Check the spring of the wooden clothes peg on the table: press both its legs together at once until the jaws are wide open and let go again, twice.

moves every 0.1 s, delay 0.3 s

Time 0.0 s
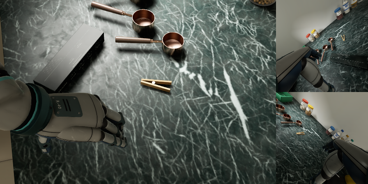C556 R482644325499600500594501534093t515490622i521603619m504605623r487605619l472601598e376608299 L444648416500600500406501467093t515510622i521397619m504395623r487394619l472398598e339624425

hold
Rm500499500
Ri498500500m500485501r500493502l500498501
Ri496500500m500461494r500464501l501481507
Ri495500500m501442477r501441485l504457503
Rm502447465r503437465l509439482
Rm502468470r505459461l509450468
Ri499500500r503483470
Rm501497493r501497490l503492483
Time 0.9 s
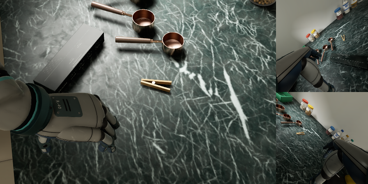C556 R482644325499600500594501534075t515490622i517603619m505557612r487560616l473573605e376608299 L444648416500600500406501467093t515510622i521397619m504395623r487394619l472398598e339624425

Rt500501500i500499500r500499493l502498494
R503501503499499499500t500512500i499489503l501499497
R509503507497496498500
R515505512495493496500t500511500
R520508515493491494500t500508496i500493499
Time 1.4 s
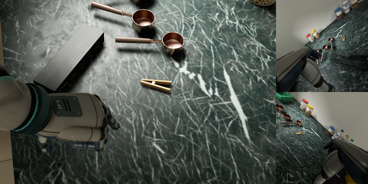C556 R482644325499600500594501534064t515491622i516602619m506537587r491532580l482533572e376608299 L444648416500600500406501467093t515510622i521397619m504395623r487394619l472398598e339624425

R523510519492489493500t500511488i500490490
R525511523491488493500t500510487i501487484
R526513526490487492500t501510488i502490485
R525514527490486491500t500503497i501495495
R524514527491487491500t500510496i500494500m500499498r500499498l501500498e521512505
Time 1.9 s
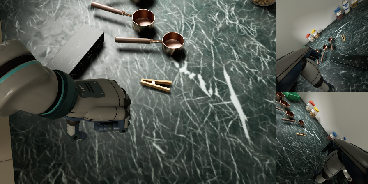C556 R492647333509599489587497549036t515510615i515585618m506537587r491532578l481532571e383611302 L444648416500600501406501467093t515510622i521397619m504395623r487394619l472398598e339624425

R523515527492487492500t500505497i500497498m500499500r500500499l501500500e522514505
R522517528492486492500t501509497i501493497m500499499r500499498l501500499
R521518529492486491500t502516495i503485491m500498496r500499496l501499497
R520518530492486491500t501502499i501497498m500501500r500499500l500500501
R519518530492486491500t500495500i499505501m500501502r500501501
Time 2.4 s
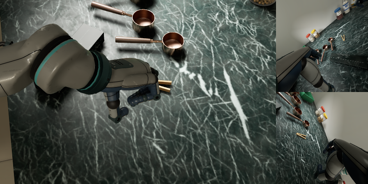C556 R504654346526594478574495567020t516520607i516575608m506536586r491531577l482532570e396618306 L444648416500600501406501467093t515510622i521397619m504395623r487394619l472398598e339624425

R518519531493486490500r500501502
R517521532493486490500
R515522532493486490500
R514522532494486490500
R512524531495486490500
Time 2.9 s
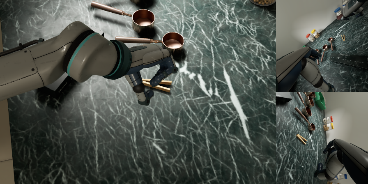C556 R515664362547584475553496585017t517523605i517573605m507536587r491531578l481532570e406629312 L444648416500600501406501467093t515510622i521397619m504395623r487394619l472398598e339624425

R510528529495487490500
R508529525496490491500
R505528520497492492500
R503523513498494495500
R502519507499496497500
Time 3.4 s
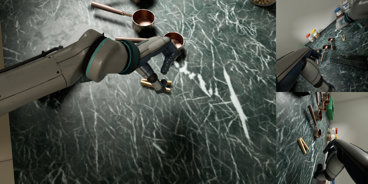C556 R523676379567571480529499596020t516521605i517575605m507536587r491531578l481532570e414643317 L444648416500600501406501467093t515510622i521397619m504395623r487394619l472398598e339624425

R502512503
hold
hold
R500500500
hold
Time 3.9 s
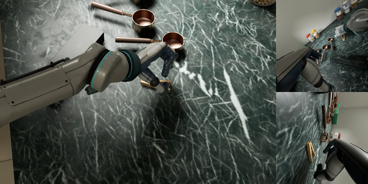C556 R525688385575565485520500598020t516521605i517575605m507536587r491531578l481532570e416650319 L444648416500600500406501467093t515510622i521397619m504395623r487394619l472398598e339624425

hold
R501502500
R502504500
R502505499
R502505499500499500500
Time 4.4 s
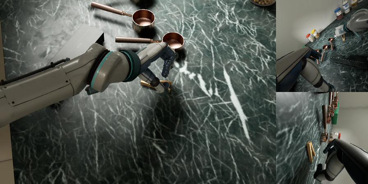C556 R525688386575564485520500598020t516521605i517575605m507536587r491531578l481532570e416650319 L444648416500600500406501467093t515510622i521397619m504395623r487394619l472398598e339624425

R502505500
R502506500
R501506500
R501505500
R500506500
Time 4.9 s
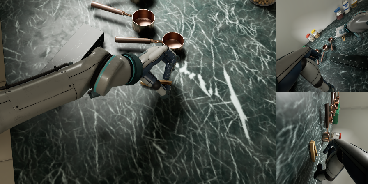C556 R526691385575565486519500598020t516521605i517575605m507536587r491531578l481532570e417652319 L444648416500600500406501467093t515510622i521397619m504395623r487394619l472398598e339624425

R500506500
R500506500
R500506500
R500506500
R500506500
